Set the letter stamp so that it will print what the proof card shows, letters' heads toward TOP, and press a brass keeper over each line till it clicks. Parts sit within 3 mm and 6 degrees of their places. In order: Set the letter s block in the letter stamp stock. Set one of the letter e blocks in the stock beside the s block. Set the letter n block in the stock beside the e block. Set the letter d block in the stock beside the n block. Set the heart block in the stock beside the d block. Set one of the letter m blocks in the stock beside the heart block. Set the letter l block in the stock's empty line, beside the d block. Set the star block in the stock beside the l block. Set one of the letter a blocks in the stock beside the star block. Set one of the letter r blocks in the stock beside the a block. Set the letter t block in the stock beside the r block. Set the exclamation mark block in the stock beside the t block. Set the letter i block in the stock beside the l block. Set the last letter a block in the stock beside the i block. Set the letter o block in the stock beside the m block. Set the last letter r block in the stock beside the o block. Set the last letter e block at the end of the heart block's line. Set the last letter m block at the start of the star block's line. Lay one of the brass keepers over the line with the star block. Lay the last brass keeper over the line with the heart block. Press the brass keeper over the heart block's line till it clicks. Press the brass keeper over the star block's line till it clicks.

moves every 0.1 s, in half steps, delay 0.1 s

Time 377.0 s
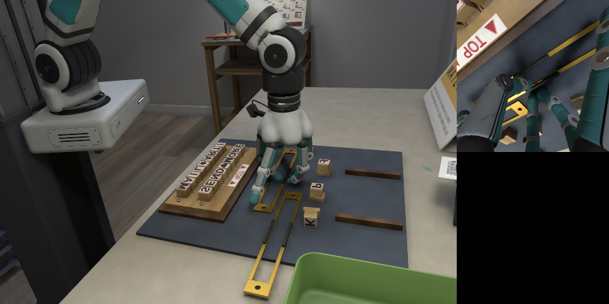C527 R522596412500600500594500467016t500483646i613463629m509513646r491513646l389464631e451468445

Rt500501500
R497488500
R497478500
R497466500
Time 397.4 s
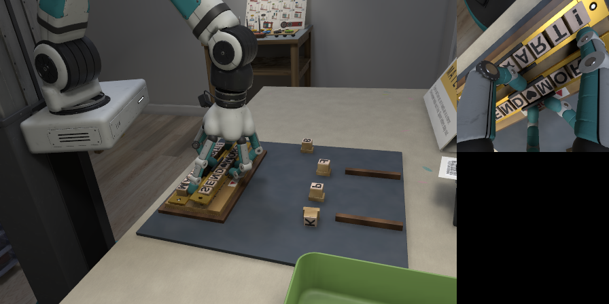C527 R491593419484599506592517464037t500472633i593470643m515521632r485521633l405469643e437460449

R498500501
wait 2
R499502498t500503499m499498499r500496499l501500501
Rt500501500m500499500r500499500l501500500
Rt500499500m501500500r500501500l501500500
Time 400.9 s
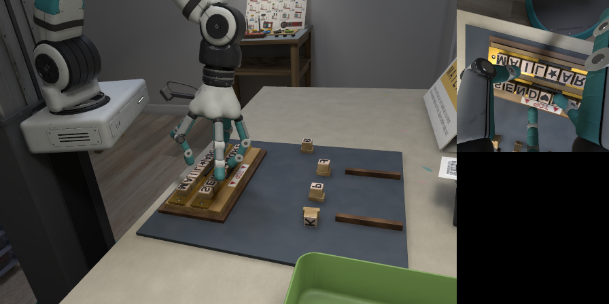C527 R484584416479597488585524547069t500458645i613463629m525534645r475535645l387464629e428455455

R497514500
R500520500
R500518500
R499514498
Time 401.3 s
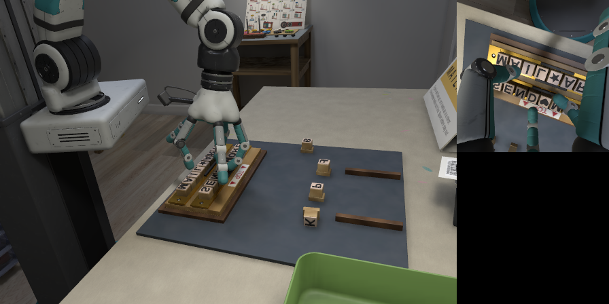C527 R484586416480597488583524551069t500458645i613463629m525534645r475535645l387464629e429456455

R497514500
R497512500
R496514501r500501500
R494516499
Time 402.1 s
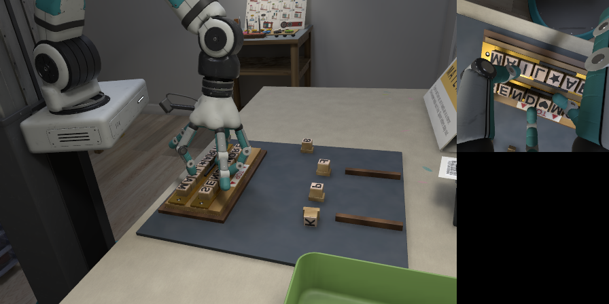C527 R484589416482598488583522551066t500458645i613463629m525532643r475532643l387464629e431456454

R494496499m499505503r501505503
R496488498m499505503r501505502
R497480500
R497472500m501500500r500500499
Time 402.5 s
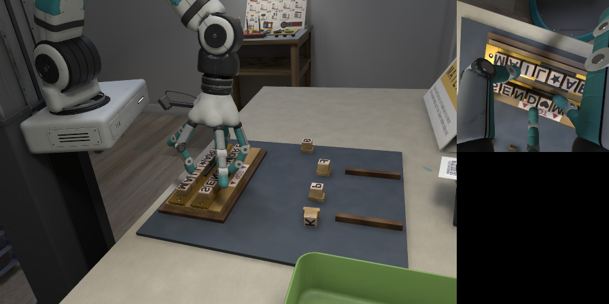C527 R484587415480597487583523551071t500458645i613463629m524537646r476536646l387464629e430456455

R497472500m501497499r499498499
R497482500
R500494500
Rm500499499r500499500
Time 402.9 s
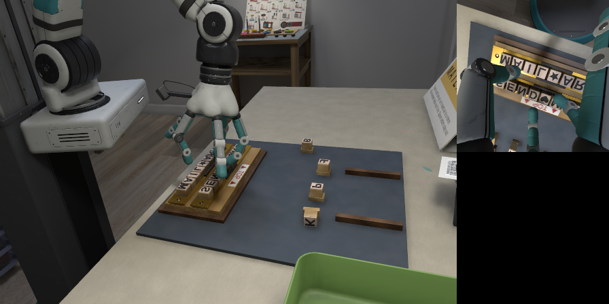C527 R483583415480597487583524551070t500458645i613463629m525535646r475535645l387464629e427455456

hold
R499500498
R499510498
R497518500
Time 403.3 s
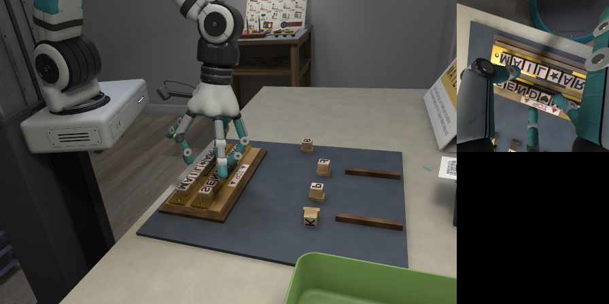C527 R484583415480597487583524551069t500458645i613463629m525534645r475534645l387464629e427455456

R497522500
R499518498
R499516498
R498514501
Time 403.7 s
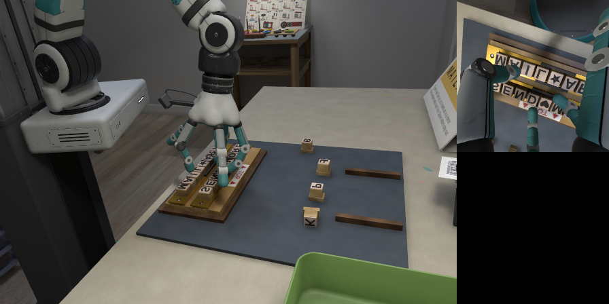C527 R484587415479597487583524551069t500458645i613463629m525534645r475534645l387464629e430456455

R498516501
R496522501
R494522499m499503502r500503501
R493522498m499505503
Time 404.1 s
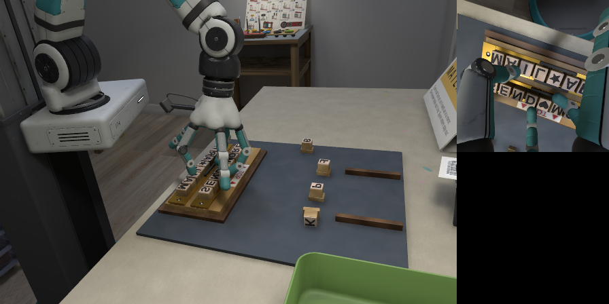C527 R484589416481597487583523551065t500458645i613463629m525530643r475531643l387464629e431456454

Rm499506503r500506503
R493516498m499508504r500507503
R493506498m499509504r500508504
R493492498m499509504r500508504
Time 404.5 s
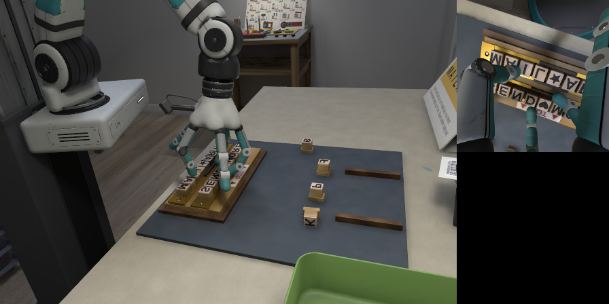C527 R484589416482598488583522551065t500458645i613463629m525530643r475531643l387464629e431456454

R494484499m499509504r500508503
R497478500
R498472501m500499499r500499499
R500472500m501495498r500496499
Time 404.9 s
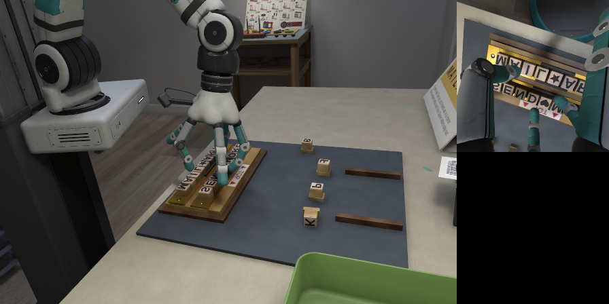C527 R483586415480597487583524551074t500458645i613463629m524540647r475539647l387464629e429456455

R497482500r500496499
hold
Rr500499499
hold
hold
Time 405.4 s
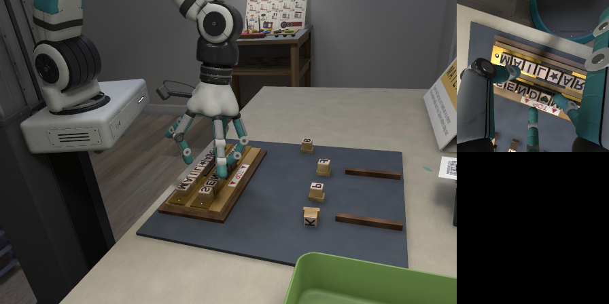C527 R483583416480597487583524551069t500458645i613463629m525535645r475535645l387464629e427455456

R490500503502500496500
R478502507505500494500
R460504513507500490500
R448506517509500486500
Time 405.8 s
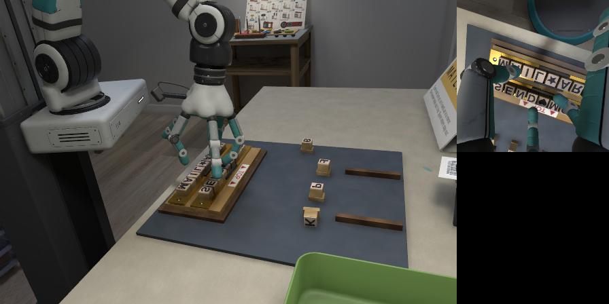C527 R480583417483598490583520551069t500458645i613463629m525535645r475535645l387464629e425454457

R454504515508500487500
R467504509506500491500
R484510505
R496518501
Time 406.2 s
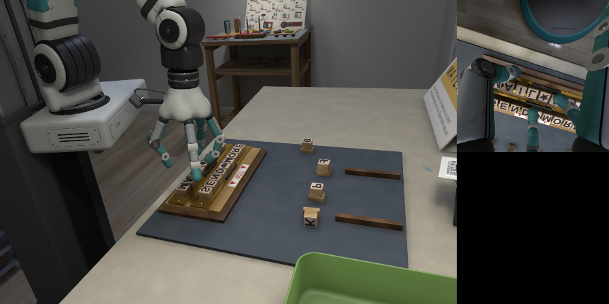C527 R472585420491599494585510552069t500458645i613463629m525535645r475535645l387464629e415452460

R500520500
R499518498
R499514498
R499514498
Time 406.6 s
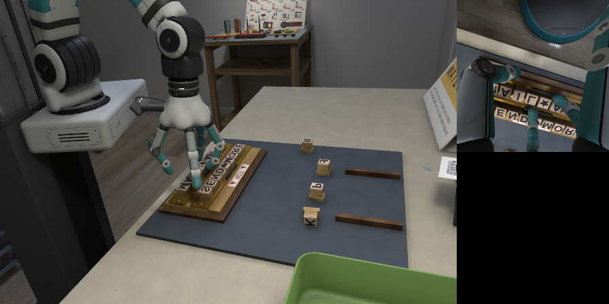C527 R472589420491599494585511552069t500458645i613463629m525535645r475535645l387464629e417452459

R500512500
R497516500
R497516500m499501501r500501501
R496516498
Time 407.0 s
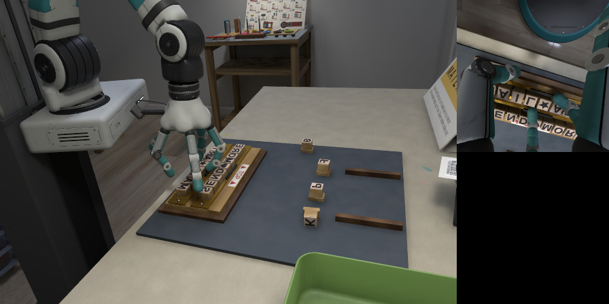C527 R472590420492600495585509552067t500458645i613463629m526533643r475533643l387464629e419452458

R496516498m499503502
Rr499503502
R496506498m498504503
R496496498r499504503
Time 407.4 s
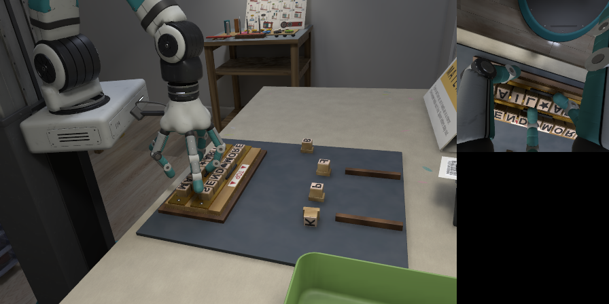C527 R472590420493600495585508552067t500458645i613463629m526533643r475533644l387464629e419452458

R497486500
R500478500
R499472498m500499499r500499499
R499474498r501498499
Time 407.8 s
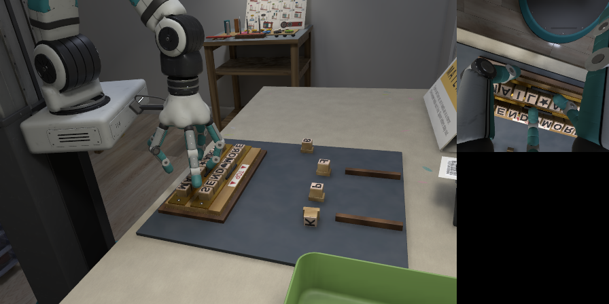C527 R472587420491599495585510552071t500458645i613463629m524536646r474536646l387464629e417452459

R499484498
hold
hold
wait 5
R500510497
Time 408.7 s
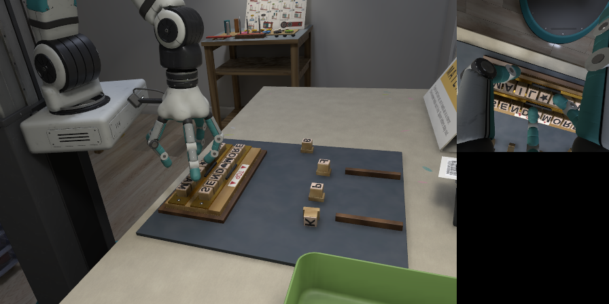C527 R472584420491599494585511552069t500458645i613463629m524535645r475535645l387464629e414452461

R499520498
R499522498
R500520500
R500516500
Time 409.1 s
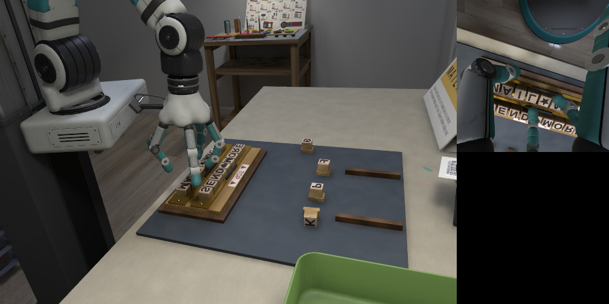C527 R472587419491599494585511552069t500458645i613463629m524535645r475535645l387464629e417452459

R497514500
R499516498
R497524500r499500500
R494524499m500501501
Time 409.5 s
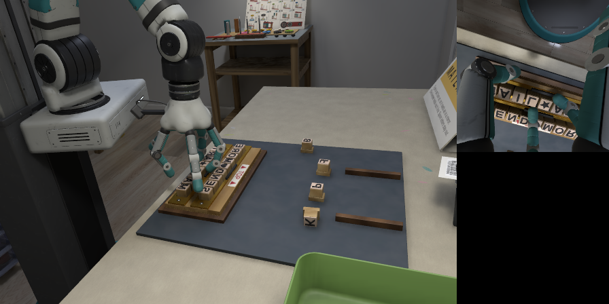C527 R473590419492600495585510552067t500458645i613463629m525534644r476533644l387464629e419452458

R494524499r499503502
Rm500503503
R493520498r499504503
R493508498m499504504r498505504
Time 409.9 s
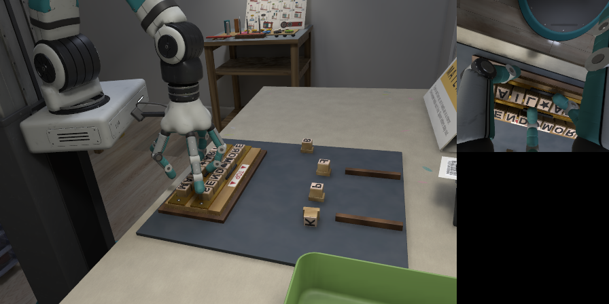C527 R473591420494600496585507552066t500458645i613463629m525532642r476531642l387464629e419453458

R493496498m499505505r498505504
R494486499r498505503
R497480500
R500474500m501500500r500500499
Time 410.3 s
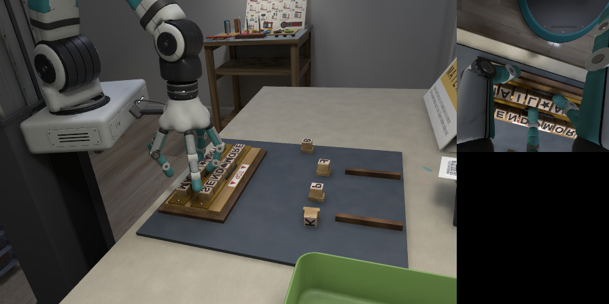C527 R472589419492600495585509552071t500458645i613463629m524536647r474536646l387464629e417452459

R500472500m500498498r501498499
R500482500
hold
Rm500499499r500499499
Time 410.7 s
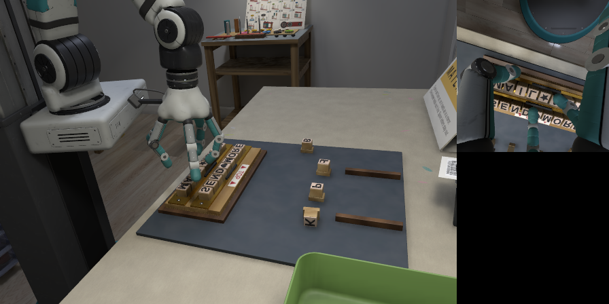C527 R472584420491599494585510552070t500458645i613463629m525535645r475536646l387464629e414452461

hold
B500499500
B499492500
B498480500
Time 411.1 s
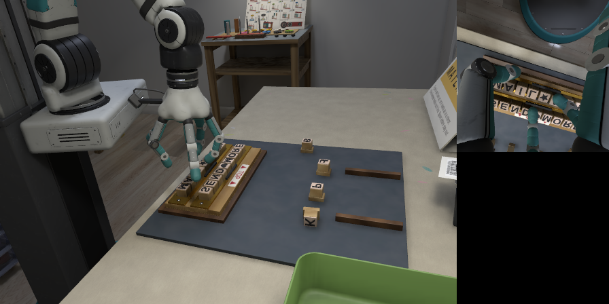C527 R472584419491599494585511552069t500458645i613463629m524534645r475535645l387464629e414452460

B496466500
B495454499
B494446499
B494442499
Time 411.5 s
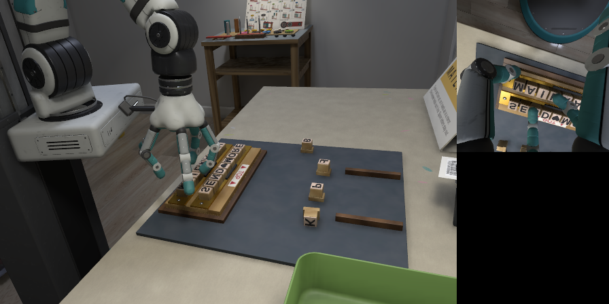C527 R469584406491599494585511552069t500458645i613463629m524534645r475535645l387464629e412452447

B494443499
B495448500
R498498501 B496456500
B497468499
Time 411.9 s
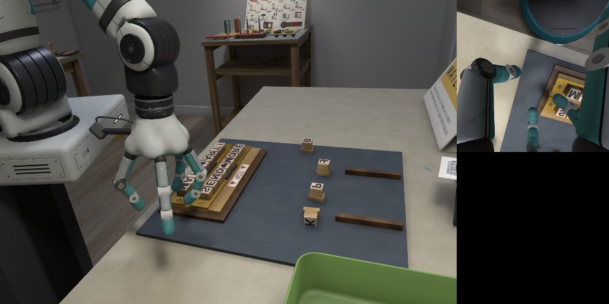C527 R465584382491599495585510552069t500458645i613463629m524534645r475535645l387464629e407452423

B498482499
hold
hold
hold
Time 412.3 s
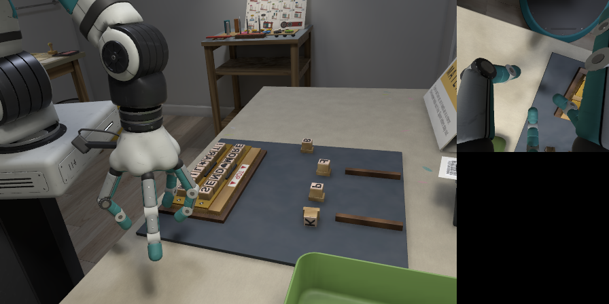C527 R463584372491599495585510552069t500458645i613463629m524534645r475535645l387464629e405452414

hold
hold
Rt500498501m502502501r499501501
Rt500488504m508510504r493509504
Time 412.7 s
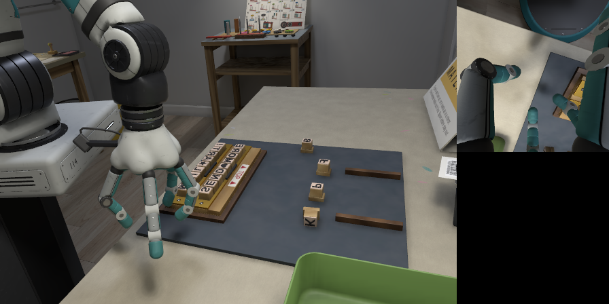C527 R463584373491599494585511552069t500458645i613463629m524534645r475535645l387464629e406452414

Rt500474505m517523505r483523505
Rt500463502m521528502r479529502
Rt500469499m518525499r482525499
Rt500481497m513518496r487518496
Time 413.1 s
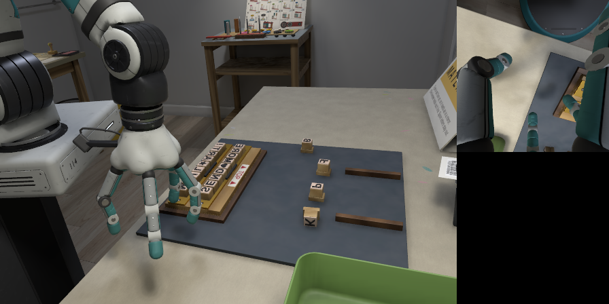C527 R463584373491599494585511552120t500432650i613463629m540555650r460555650l387464629e406452414

Rt500488497m507510497r493510497
hold
Rt500497499
Rt500501500
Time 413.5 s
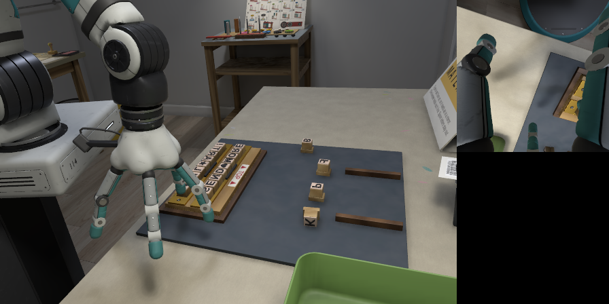C527 R463584373491599494585511552158t500409647i613463629m552572647r447572647l387464629e406452414

R503488500500502500500t500505500m498497500r502497500
R508466501500510503500t500508500m496494500r504494500
R517456502496518505500t500510500m494492500r506492500
R527464503496528508500t500510500m494492500r506492500
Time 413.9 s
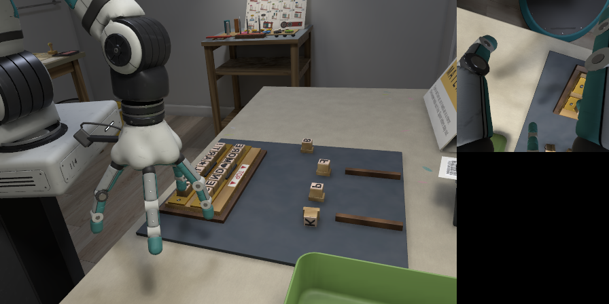C527 R464581373490599495586511549156t500414647i613463629m550569647r449569647l387464629e404451415

R535478504497536512500t500508500m494492500r506492500
R542490503496544515500t500507500m494492500r506492500
R545496504496548515500t500505500m493491500r506491500
R546500505498548517500t500506500m493491500r507491500
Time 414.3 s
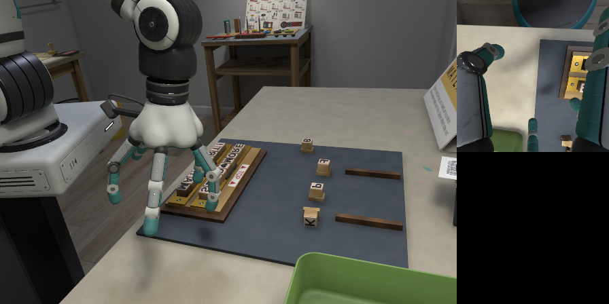C527 R471575374480598495595520524131t500426647i613463629m543559647r457559647l387464629e411453413

R545500504499546516500t500506500m493491500r507491500
R545500504501546514500t500507500m493491500r507491500
R544500505504548515500t500508500m493491500r507491500
R542500503504548515500t500508500m493490500r507491500
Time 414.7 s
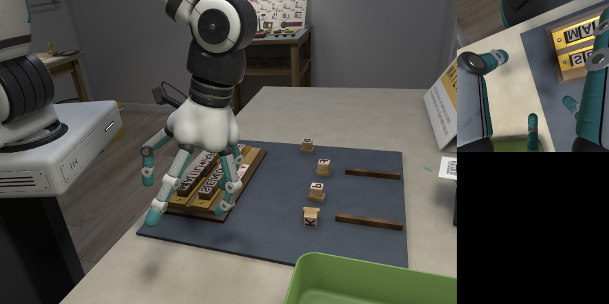C527 R481575375468595503594532490107t500434647i613463629m534548647r465548647l387464629e425457407

R544500502505548514500t500509500m493490500r507490500
R544500502508546514500t500508500m493490500r507490500
R540502503507546512500t500509500m497496500r504495500
R527502503505532506500t500509500m497496500r503496500
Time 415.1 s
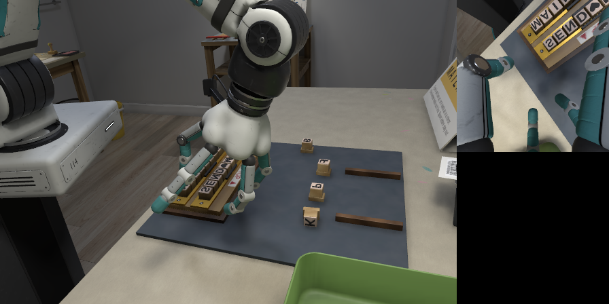C527 R491575376461590520580544459081t500444647i613463629m526536647r473537647l387464629e437464401

R508500501503514500500t500510500m498497500r502497500
Rt500511500
Rt500507498i499500501m496494498r504494498l501500501
Rt500501500i500500499m500499500r500499500l500499500
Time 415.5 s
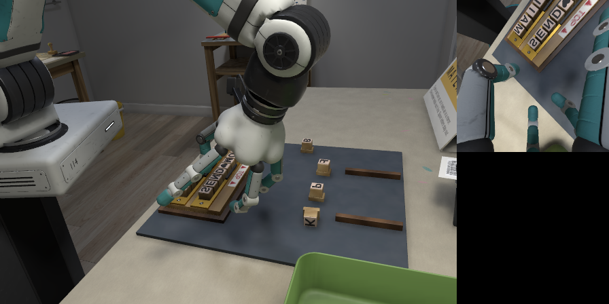C527 R494576377462588528572547448066t500457647i613463629m523532647r477533647l387464629e440467398

Rt500501500r500499500
Rm502502501r499502501
Rt500502500i502499498
R498498501i502499498
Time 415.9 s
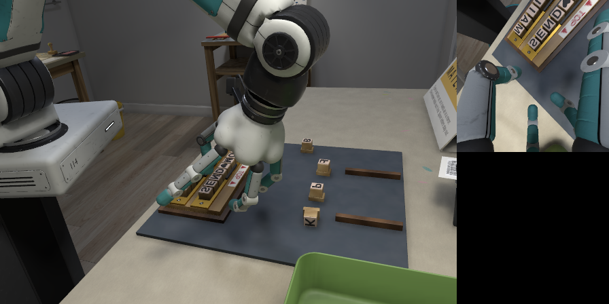C527 R494576377462588528572547449062t500461647i610464632m523531647r477531647l387463629e440467398

hold
Ri504499496
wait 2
R501498502500506500500
R506498501500516500500
R513498500500530500500
